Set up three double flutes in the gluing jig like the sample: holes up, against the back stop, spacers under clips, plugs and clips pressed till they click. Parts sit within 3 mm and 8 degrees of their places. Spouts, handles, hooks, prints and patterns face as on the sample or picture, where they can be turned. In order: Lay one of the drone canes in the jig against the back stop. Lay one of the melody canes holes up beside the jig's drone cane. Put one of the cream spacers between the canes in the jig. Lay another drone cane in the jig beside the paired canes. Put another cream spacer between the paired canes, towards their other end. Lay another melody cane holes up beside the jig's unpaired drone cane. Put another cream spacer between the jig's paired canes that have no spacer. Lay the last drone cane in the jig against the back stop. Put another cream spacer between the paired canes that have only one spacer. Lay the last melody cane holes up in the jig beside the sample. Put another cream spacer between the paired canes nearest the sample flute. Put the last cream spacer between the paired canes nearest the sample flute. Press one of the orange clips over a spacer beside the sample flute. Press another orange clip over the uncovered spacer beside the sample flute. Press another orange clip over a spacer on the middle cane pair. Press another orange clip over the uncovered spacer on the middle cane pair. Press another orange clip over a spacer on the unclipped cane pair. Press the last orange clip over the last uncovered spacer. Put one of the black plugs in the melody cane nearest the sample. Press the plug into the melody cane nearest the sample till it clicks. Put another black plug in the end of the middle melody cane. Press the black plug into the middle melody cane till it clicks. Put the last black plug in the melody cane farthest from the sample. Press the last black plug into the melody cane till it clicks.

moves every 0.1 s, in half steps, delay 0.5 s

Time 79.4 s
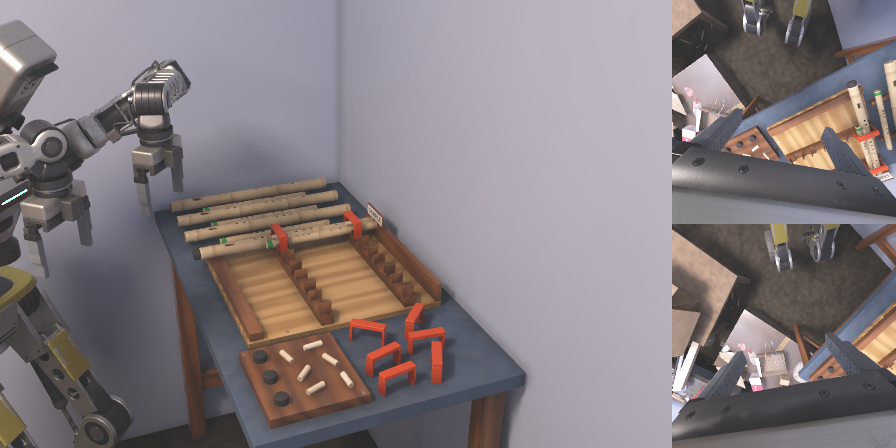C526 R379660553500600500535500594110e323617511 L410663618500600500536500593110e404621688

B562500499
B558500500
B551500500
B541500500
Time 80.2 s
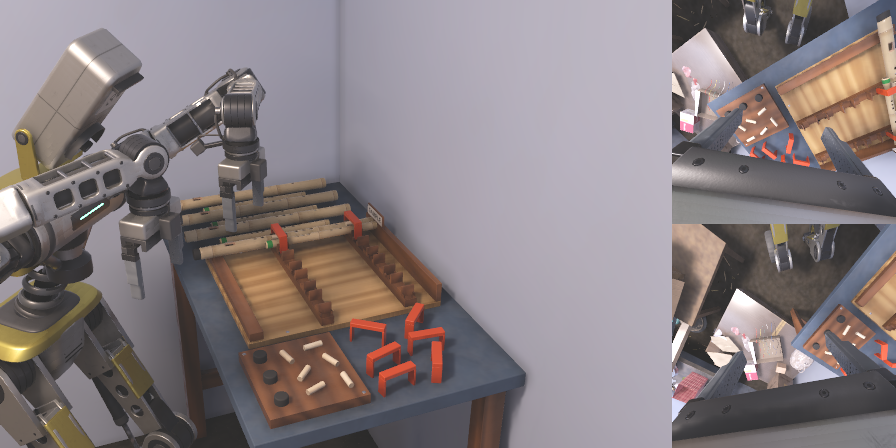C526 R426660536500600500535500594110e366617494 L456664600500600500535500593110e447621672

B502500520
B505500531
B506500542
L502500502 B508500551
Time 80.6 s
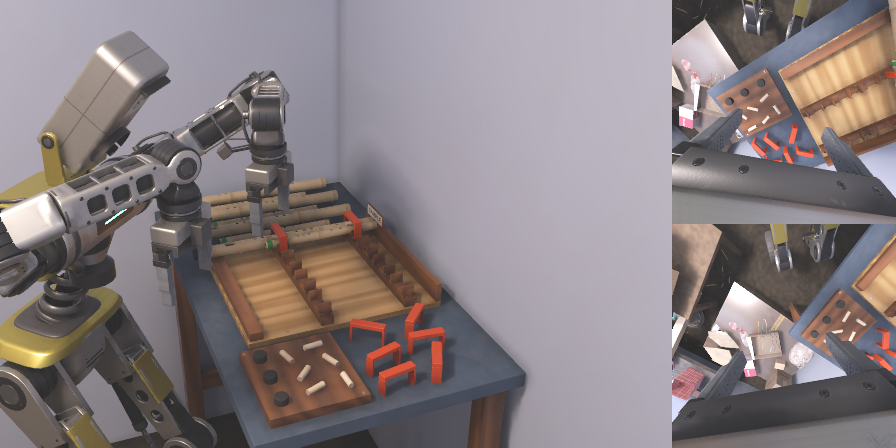C526 R436660532500600500535500594110e378617490 L466664596500600500535500593110e460621667

R500500502 B509500560
R502500502 B510501566
B511501572
L498500502 B511501576
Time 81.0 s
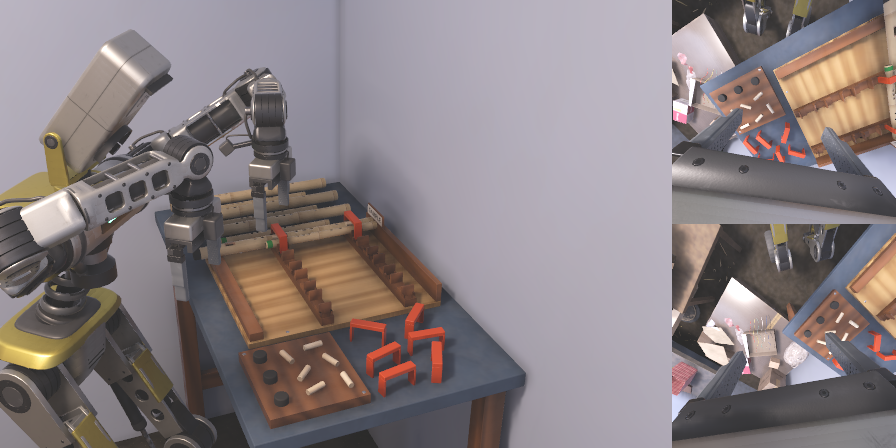C526 R442660537500600500529500596110e385617490 L467664603500600500529500596110e457621672

B511501579
R500500500 B511501580
B512501579
B511500576
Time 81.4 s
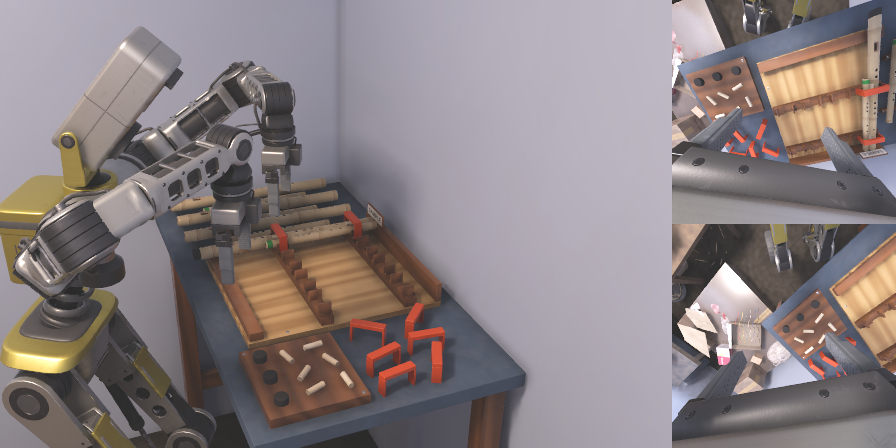C526 R456660551500600500511500599110e408617494 L470664621500600500511500599110e447621686

B510500572
B509501566
B509501559
B508500551
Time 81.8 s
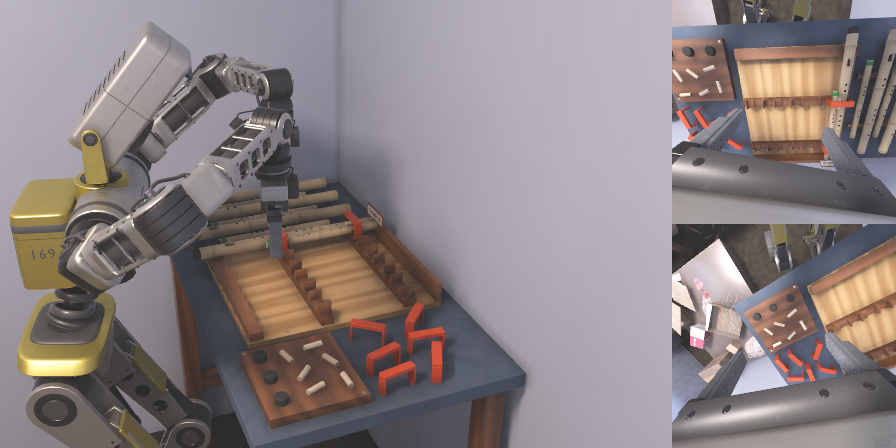C526 R471660573500600500487500599110e438617507 L467664644500600500487500599110e431621702

B506500542
B504500532
L500500500 B503500521
R500500498 L502500498 B502500509
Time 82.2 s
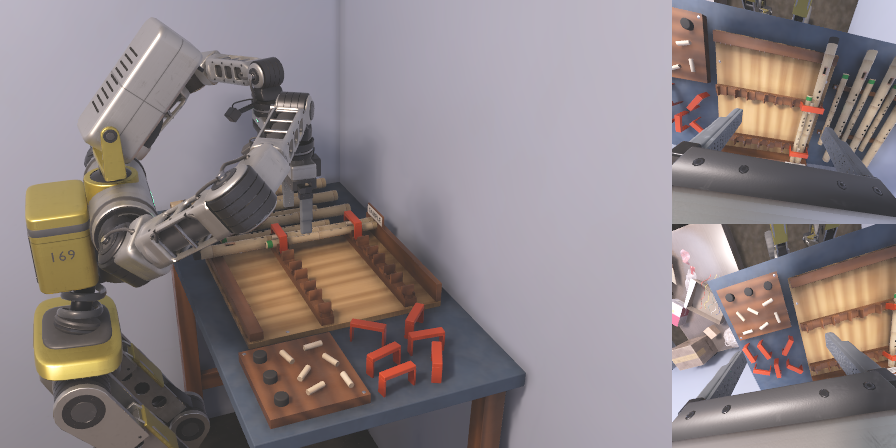C526 R480660595500600500467500594110e461617523 L461664663500600500467500594110e412621712

hold
hold
hold
R500500500
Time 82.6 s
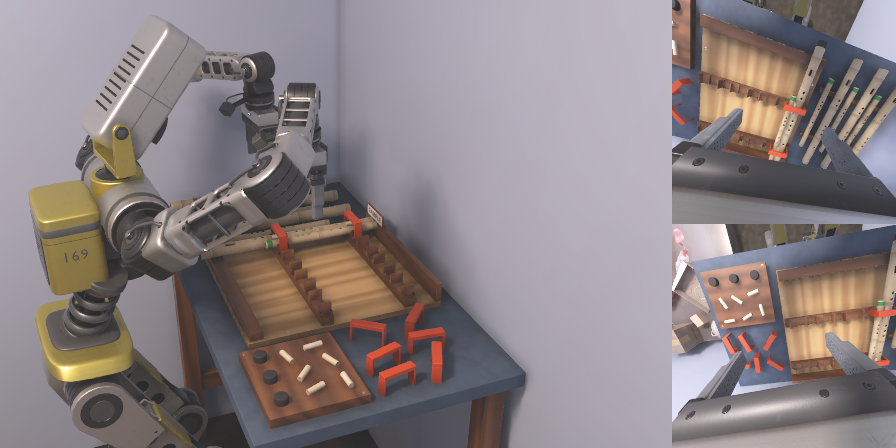C526 R482660608500600500456500590110e474617536 L456664673500600500456500590110e400621717

hold
hold
hold
R500518486500506500460 L499516512500500498460
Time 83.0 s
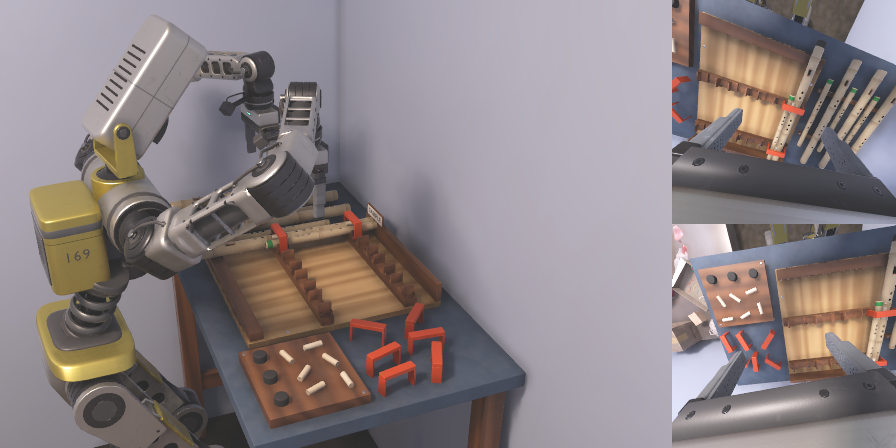C526 R483660608500600500455500589110e475617537 L456664674500600500455500589110e399621717

R499536470500514500460 L495534524503502494460
R499558454500524500460 L494554536505504493460
R498572443500530500478 L493568547505504491461
R499580436500532500500e487546434 L492578555505504489500
R500582434500534500500e484550432 L491580557506504487500
R498584431500534500500e479556433 L489582557506504487500
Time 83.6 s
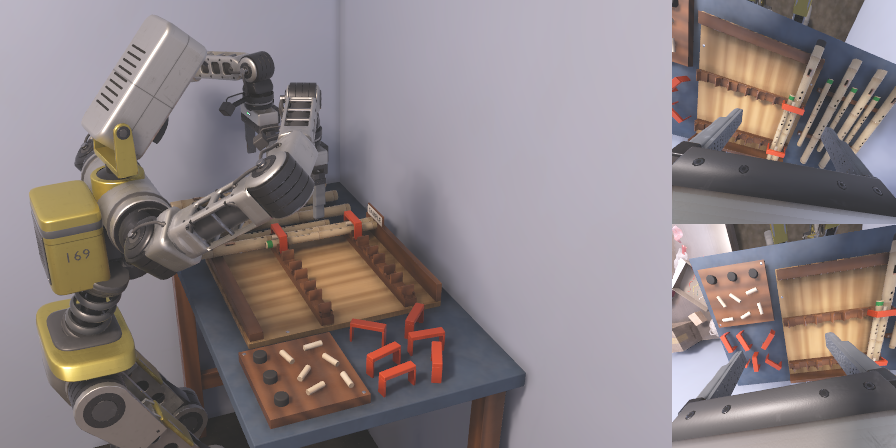C526 R483661607500600500457500590105e475618536 L456665675501600500455500589102e399622718

R498586429500534500500 L491582557506504487500
R500586432500536500500 L491584557506504487500e451544523
R500586434498536500500 L491584557506504487500e454540517
R497586435498534500500 L492584553506504487500
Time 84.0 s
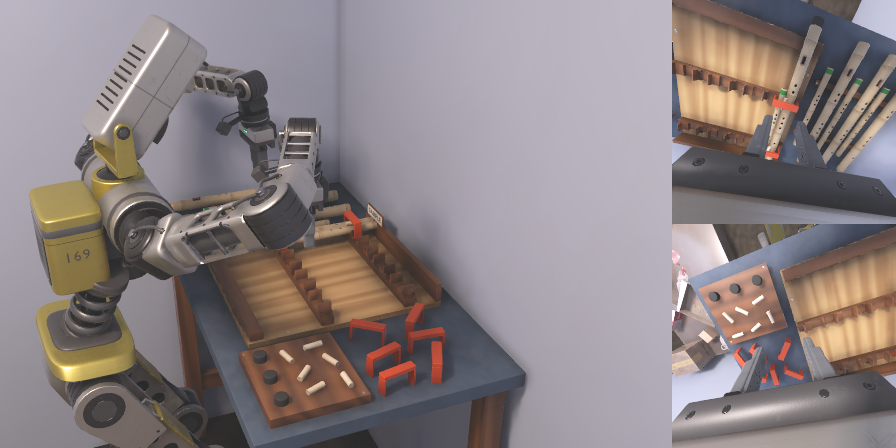C526 R482676595500600500476500597052e474626524 L454679684508600503458500591032e392630725

R499588439500534500500 L492584551508504487500
R500586446500534500500 L493582543507504489500
R499582456500532500500 L494576534505502489500
R499566472500524500500 L498560522503502490500
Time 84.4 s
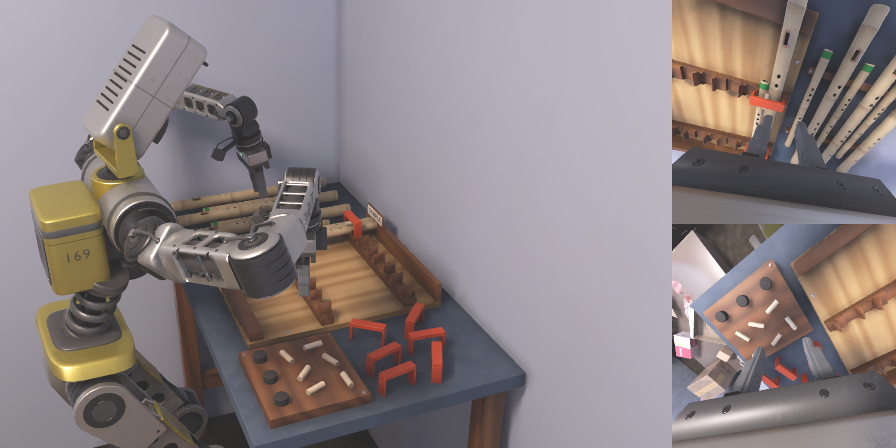C526 R482695581500600501502499600052e469640509 L452697697518598507461501592032e381640731

R500546486498516500500 L499540510503502494500
R501524494498508500500 L502520504
L502506500
hold
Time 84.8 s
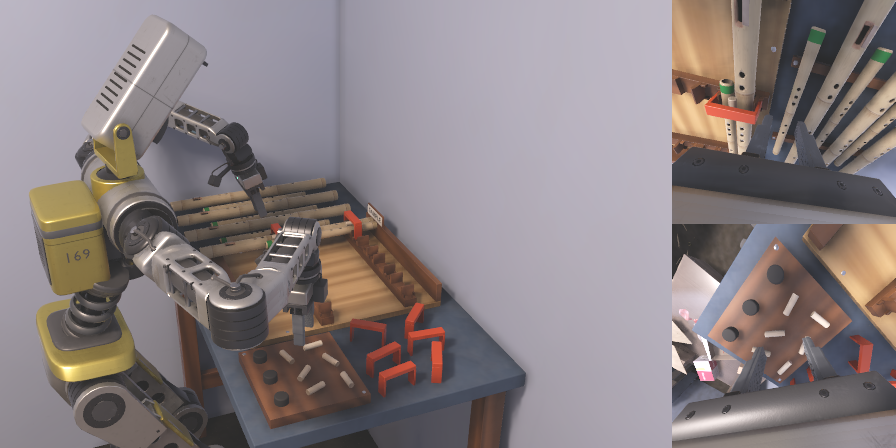C526 R482711569500600501525499597052e459655499 L451713707526596510463500593032e373649734

hold
L500512500
L500524500
L500534502
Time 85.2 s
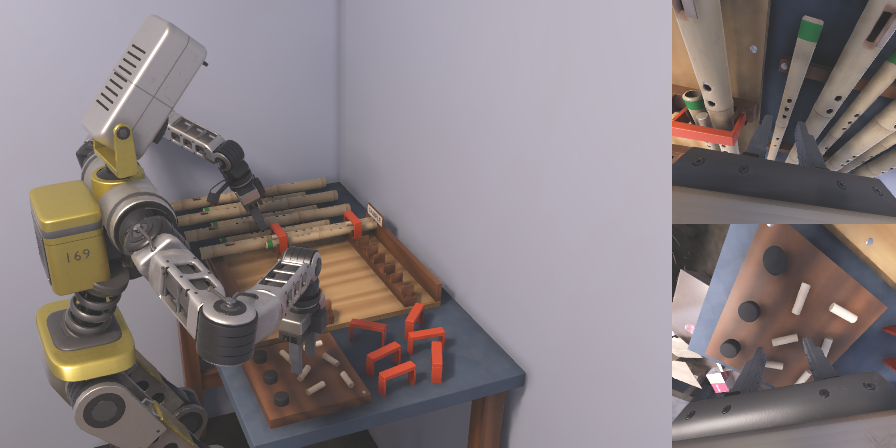C526 R481724564500600500540500592052e456659497 L450724711532594512465500594032e371654735

L500534502
L500528500
L500520498
L500510500500500498500
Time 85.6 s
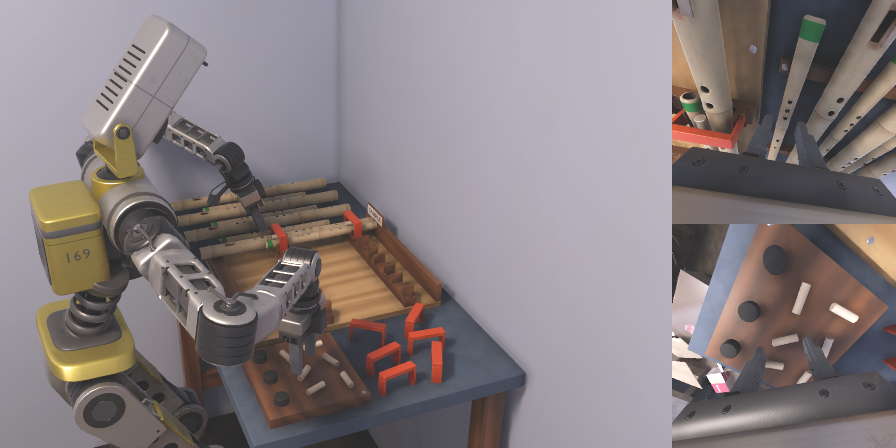C526 R481724563500600500540500592052e456659497 L451725710532594512465500594032e371654735

hold
hold
hold
L500500500500500500480
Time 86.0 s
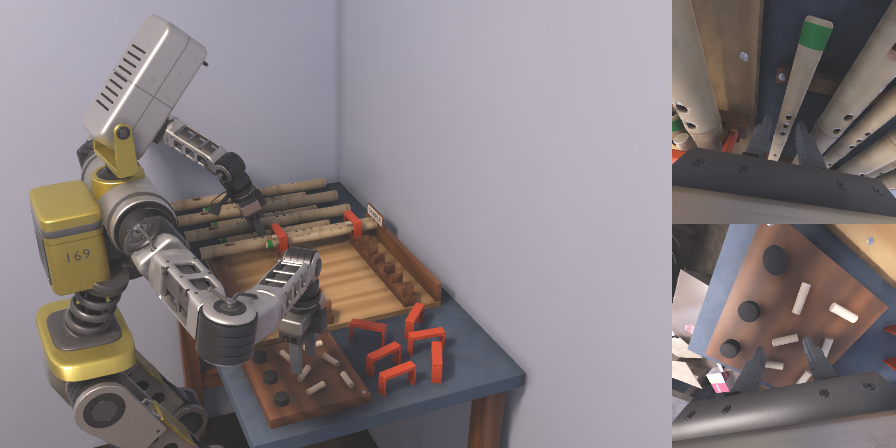C526 R481724563500600500540500592052e456659497 L451733711532594512465500594032e372656735

hold
hold
hold
L500500500500500500492
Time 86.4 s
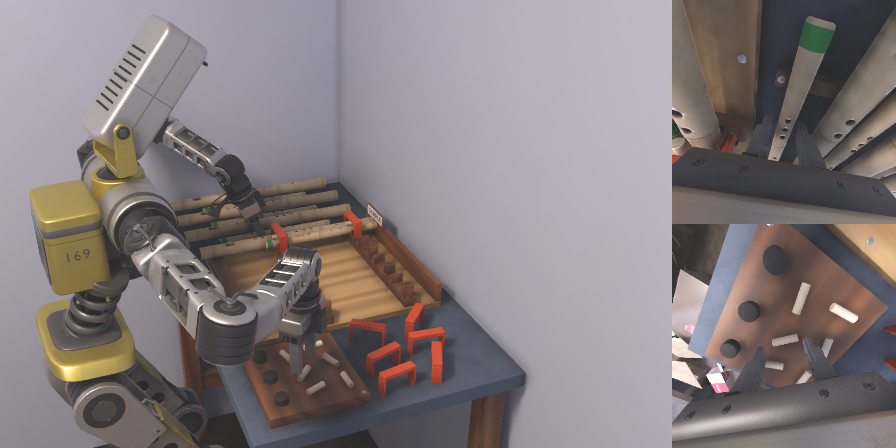C526 R481724563500600500540500592052e456659497 L450733711532594512465500594032e372657735

hold
L500496500
L500484500
L502466500
L505440494
L510420485
L522414466
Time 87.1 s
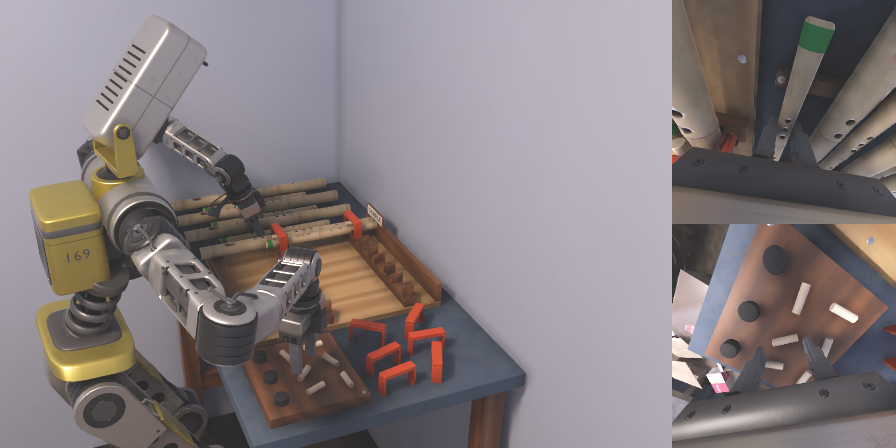C526 R481724563500600500540500592052e456659497 L450733711532594512465500594019e372657735

L537422444e553456492
L549442425
L556464416
L561482410
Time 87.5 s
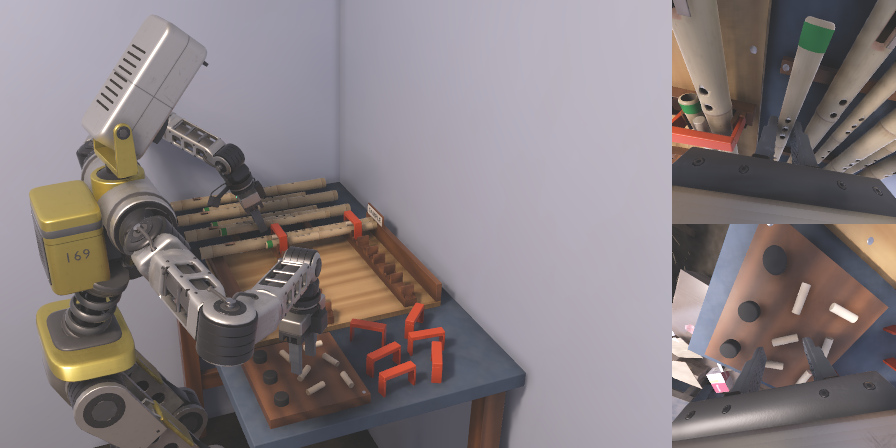C526 R481724564500600500540500592052e456659497 L451724710533594512465500593019e371655735

L563494407
L561498404
L561500406e597486441
L561500406
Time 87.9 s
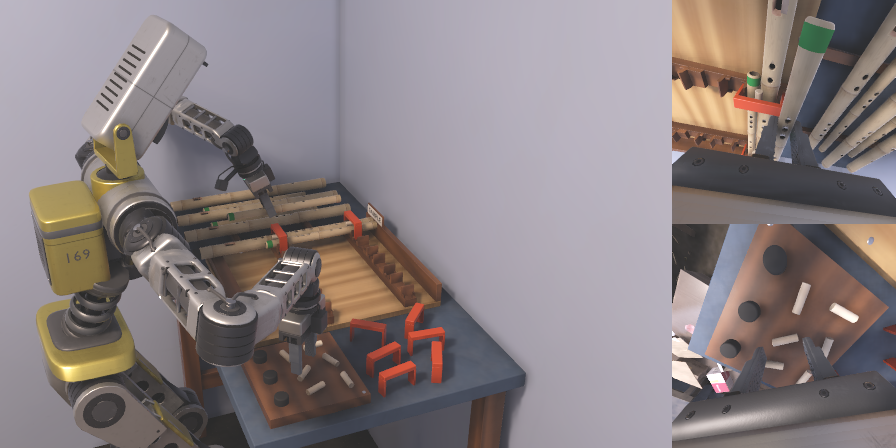C526 R481724563500600500540500592052e456659497 L459709697532594512465500594019e381647733

L561500406
L561500406
L561500406
L561500406
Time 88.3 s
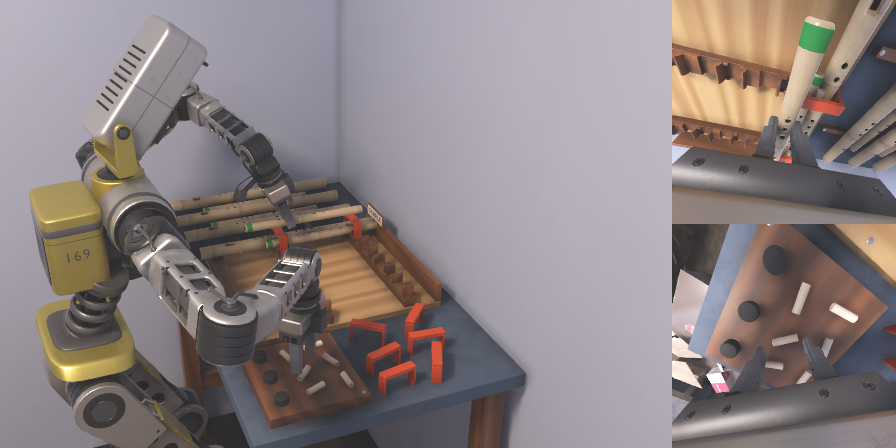C526 R482724564500600500540500592052e456659497 L472708677532594512464500593019e404644724

L561502408
L561506408
L561514408
L556530418
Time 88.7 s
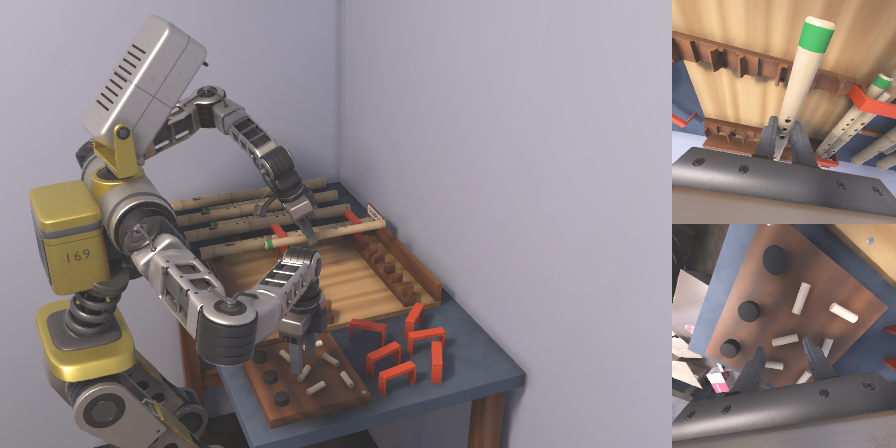C526 R481724564500600500540500592052e456659497 L486708656532594512464500593019e423642708

L546544433
L529548461
L514542485
L504524498
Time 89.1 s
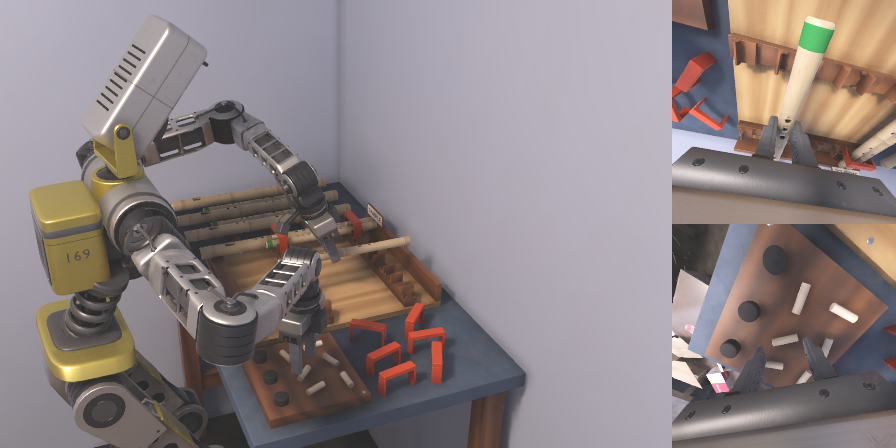C526 R481724564500600500540500592052e456659497 L497708639532594512464500593019e436645688

hold
hold
hold
hold
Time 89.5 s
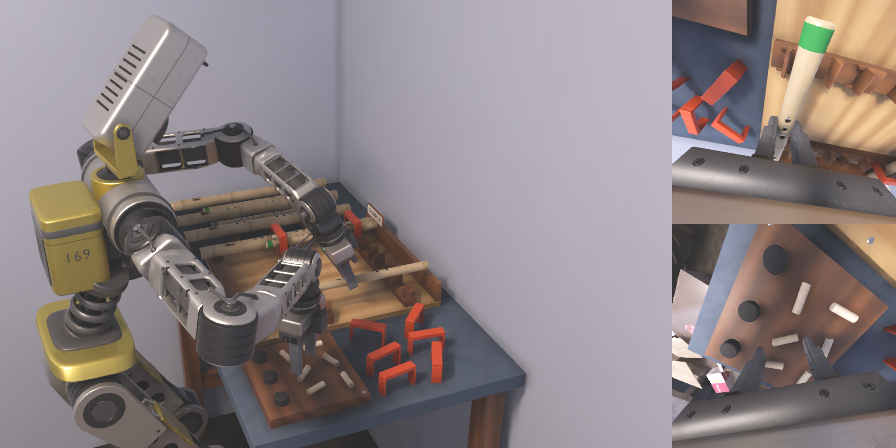C526 R482724563500600500540500592052e456659497 L506718624532594512464500593019e442652671

L500516500
L500530500
L500534500
L500526500
L504514500
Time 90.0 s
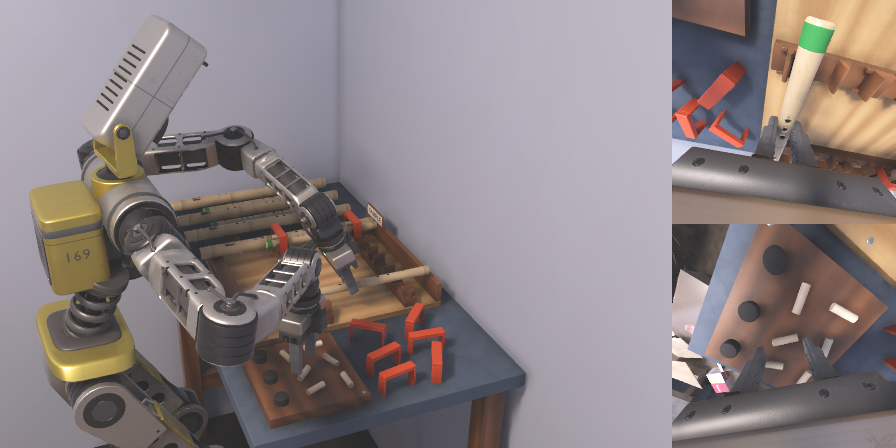C526 R481724563500600500540500592052e456659497 L507720624532594512465500594019e442654670

L508504503
L508500503
hold
hold
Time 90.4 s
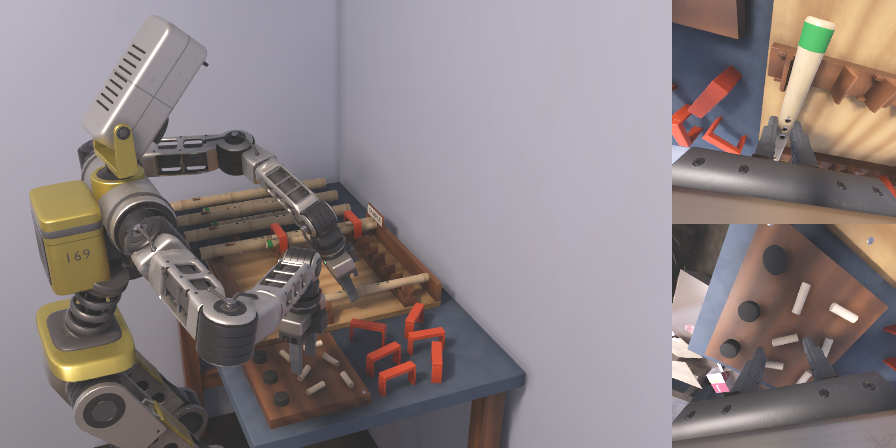C526 R482724563500600500540500592052e456659497 L507724624532594512465500594019e442657670

L502500500500500500523
hold
hold
hold
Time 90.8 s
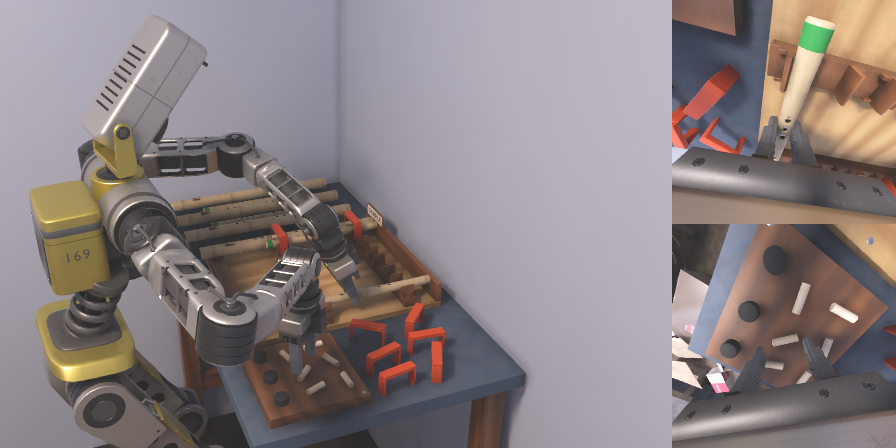C526 R481724563500600500540500592052e456659497 L508726624532594512464500593019e442658669

L500498500
L500486500
L498468504
L488450515500500504500
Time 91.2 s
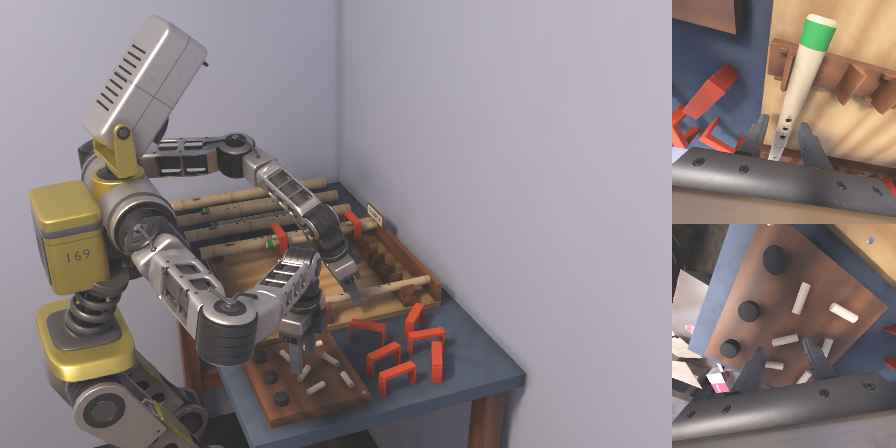C526 R481724563500600500540500592052e456659497 L508726624532594512464500593042e442658669

L475442529497500506500
L458454554497500508500
L441472574497500510500
L434486583497500510500
L432494585497500508500
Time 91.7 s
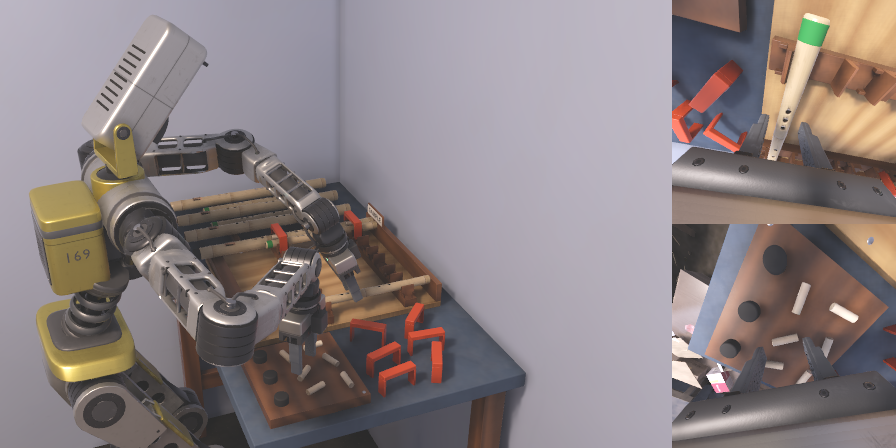C526 R481724563500600500540500592052e456659497 L508723624532594512464500593042e442656670

L432498585497500508500
L430502587497500510500
L430502587497500510500
L432502585497500508500
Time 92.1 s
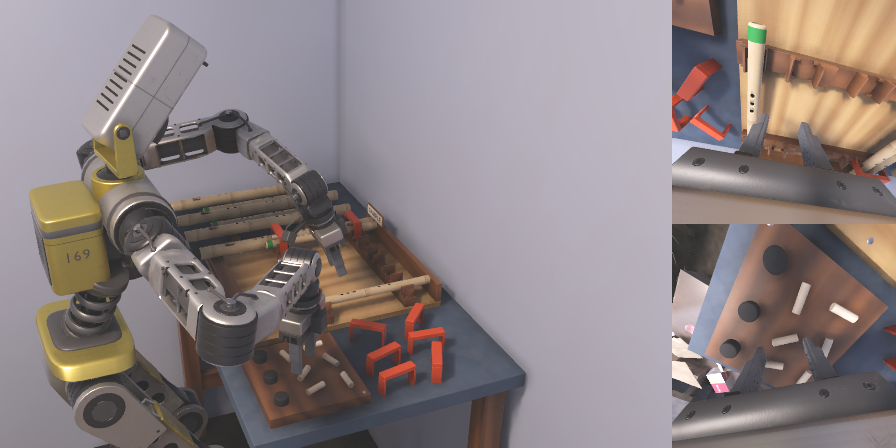C526 R481724563500600500540500592052e456659497 L499713635527596510465500594042e438649684

L432502585497500508500e426494570
L432502585497500510500
L432502585497500510500
L432502585499500508500
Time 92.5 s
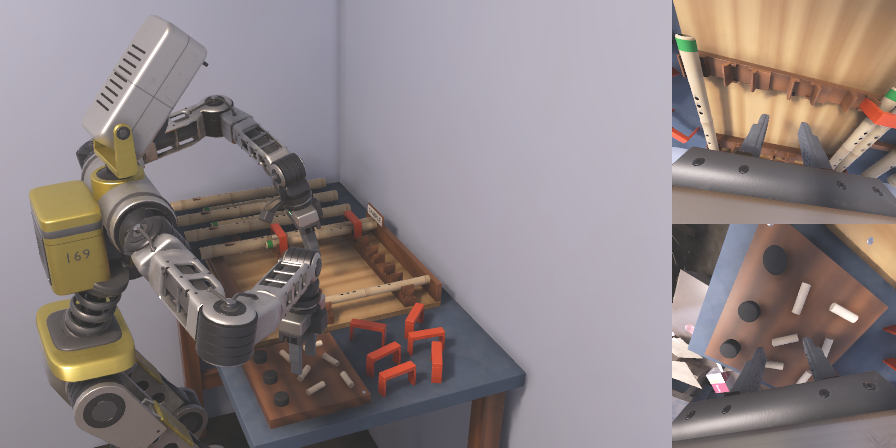C526 R481724563500600500540500592052e456659497 L483712656521597508465500594042e428647704

L432500585499500508500
L432500585497500508500
L432502585497500510500
L432502583499500510500e409508524
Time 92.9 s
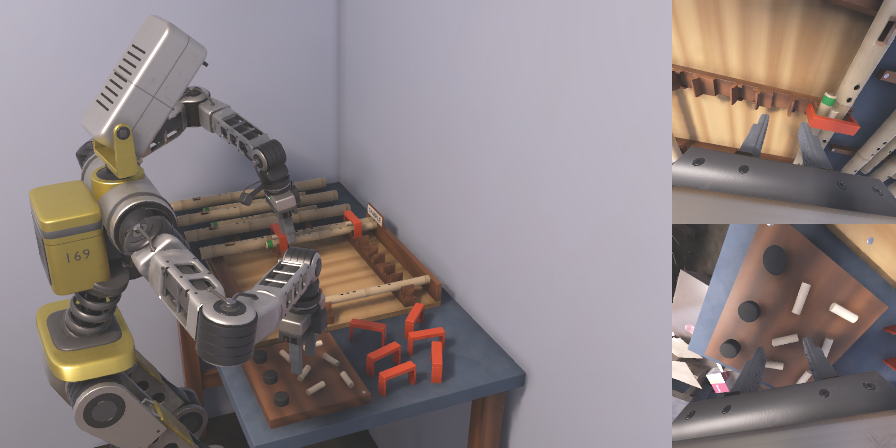C526 R481724563500600500540500592052e456659497 L468712674516599505465501594042e411646720

L432506583499498508500e410506516
L434512583497498508500
L439522578497500510500
L448532565497500510500
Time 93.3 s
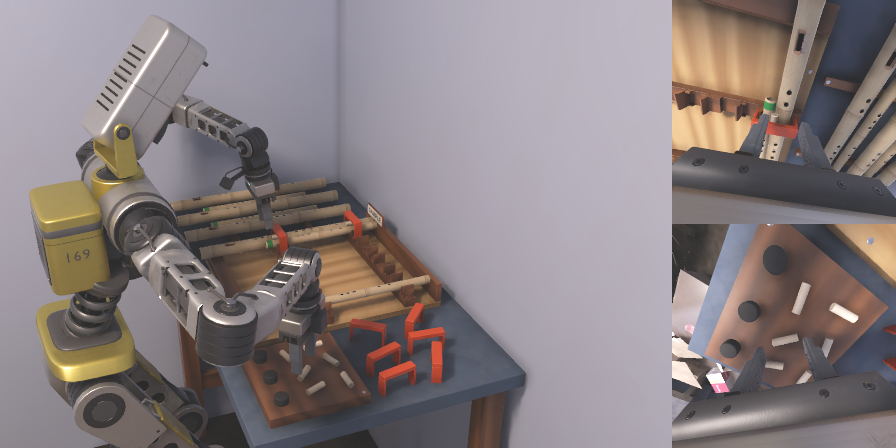C526 R481724563500600500540500592052e456659497 L456713690511599504465501594042e392648730

L467538541
L484538520500500504500
L495522506
L500508500
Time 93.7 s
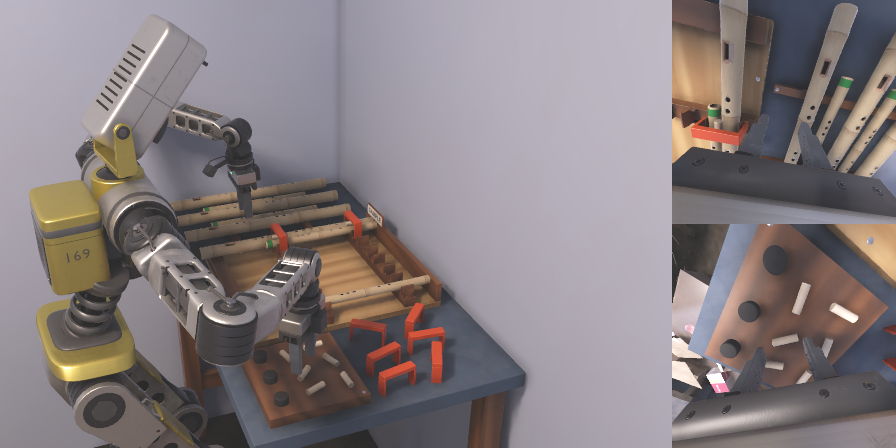C526 R481724563500600500540500592052e456659497 L439714710505600501465501593042e372651734

hold
hold
L500512500
L502526500
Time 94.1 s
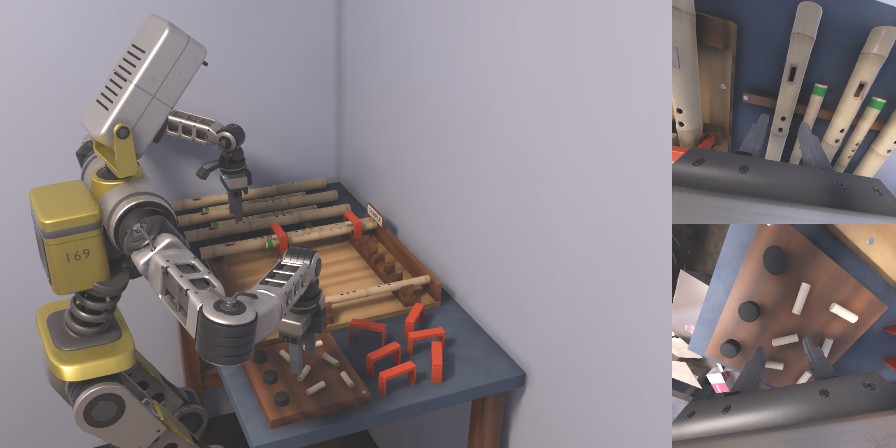C526 R481724563500600500540500592052e456659497 L433721718501600500465501594042e364654735

L500536500
L500538500
L500532500
L500522500
L500510500
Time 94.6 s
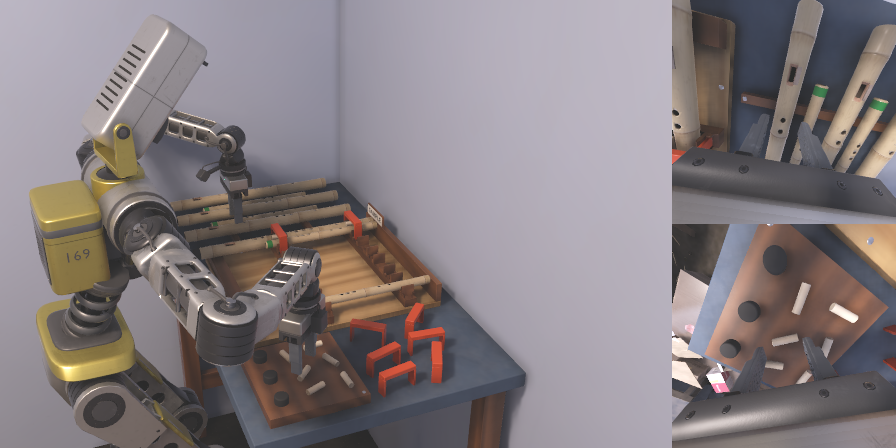C526 R481724563500600500540500592052e456659497 L433723718500600500465500594042e364655735

hold
L500500500
hold
L500500500500500500480
